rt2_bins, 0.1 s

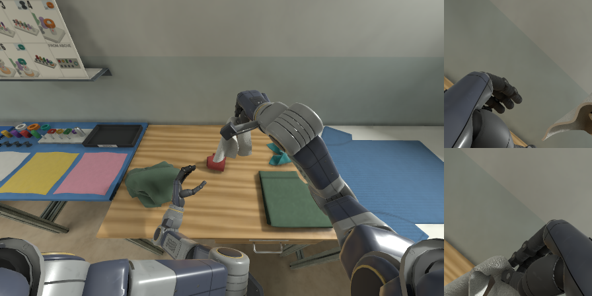R 504 -55 542, 49 12 -87, 84 22 50, 0, tips 22 36 125, 21 56 127, 5 46 125, -13 46 122, -28 49 110. L 447 98 292, 61 -79 7, -73 -59 -35, 60, tips 15 -9 124, 21 -84 125, 4 -84 125, -13 -85 122, -28 -87 109. Base. Head 0 49. Camera 112 -1 846, 66 0 -75, 0 -100 0

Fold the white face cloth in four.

0 129 129 128 128 128 128 255 128 128 128 128 128 128 128 128 128 128 128 128 128 128 128 129 128 126 119 131 130 96 128 128 128 128 128 128 128 128 128 128 128 128 128 128 128 128 128 128 128 128
